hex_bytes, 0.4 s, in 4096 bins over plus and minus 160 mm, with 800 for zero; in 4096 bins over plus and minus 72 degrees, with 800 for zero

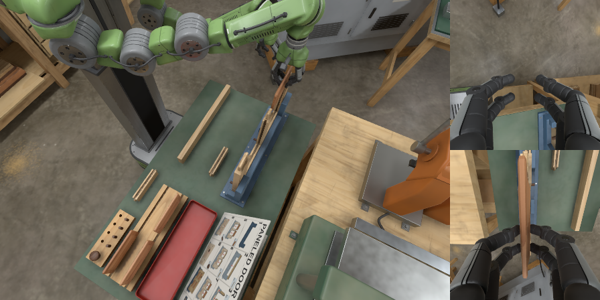R 219 629 566, 4 100 -4, -89 6 46, 9, tips 18 -11 145, 18 13 146, -18 13 146, -18 -12 145. L 225 803 886, 34 94 10, 82 -25 -51, 34, tips 19 25 146, 18 -25 146, -18 -26 147, -18 25 147. Base. Camera 972, 1 91 42, 100 -1 0

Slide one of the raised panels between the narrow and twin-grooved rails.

80280C87D800800800FFF800800800800800800800800800800800800800800800800800800BA5800800800800800800800800800800800800800800800
